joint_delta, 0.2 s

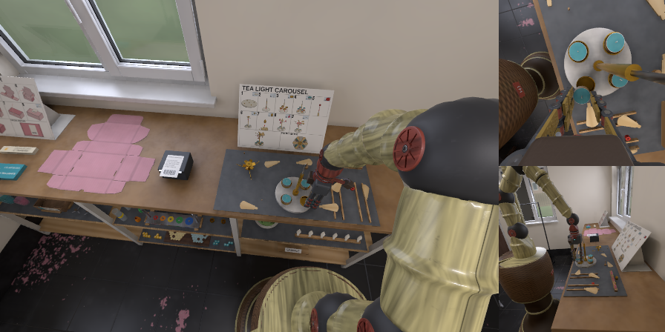R joints 7 -4 41 111 1 32 -82, 436 -45 84, 0 1 -100, 96 -26 -1, 36. Torso joints 185. Base. Camera 49 190 865, 57 1 -82, 2 -100 0

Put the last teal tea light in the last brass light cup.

R483518503483496490518464 B500500500
